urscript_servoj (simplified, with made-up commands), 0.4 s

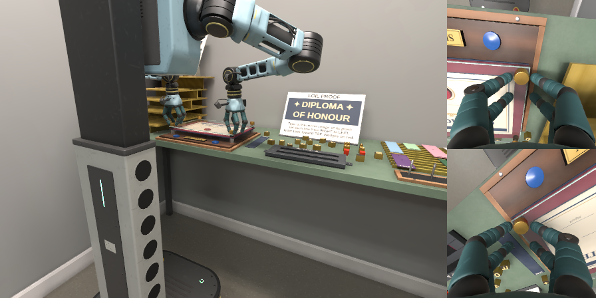R joints 65 49 -93 122 -120 82 -160, 366 -153 871, 6 -5 -100, 55 84 0, 27, tips 19 -21 131, 19 21 131, -19 22 131, -19 -21 131. L joints 50 56 -77 124 -124 84 162, 369 180 871, 8 1 -100, -7 100 0, 27, tips 18 21 131, 19 -22 131, -19 -22 131, -19 22 131. Torso joints 751. Base. Camera -515 -559 1074, 85 45 -29, 47 -88 2
right: servoj([1.1409, 0.8603, -1.6302, 2.1377, -2.0961, 1.4320, -2.7962])
right: rq_move(194)
right: set_thumb([0.019, -0.021, 0.131])
right: set_index([0.019, 0.021, 0.131])
right: set_middle([-0.019, 0.022, 0.131])
right: set_ring([-0.019, -0.021, 0.131])
left: servoj([0.8741, 0.9750, -1.3443, 2.1728, -2.1656, 1.4667, 2.8256])
left: rq_move(193)
left: set_thumb([0.018, 0.021, 0.131])
left: set_index([0.019, -0.022, 0.131])
left: set_middle([-0.019, -0.022, 0.131])
left: set_ring([-0.019, 0.022, 0.131])
set_torso([0.751])
set_base([0.000, 0.000, 0.0000])

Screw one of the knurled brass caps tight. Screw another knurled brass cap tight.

right: servoj([1.1499, 0.8585, -1.6382, 2.1373, -2.0932, 1.4229, -2.8811])
right: set_index([0.019, 0.022, 0.131])
right: set_ring([-0.019, -0.022, 0.131])
left: servoj([0.8653, 0.9728, -1.3342, 2.1738, -2.1730, 1.4797, 2.9076])
left: set_middle([-0.019, -0.021, 0.131])
left: set_ring([-0.019, 0.021, 0.131])
set_base([0.000, 0.000, -0.0001])
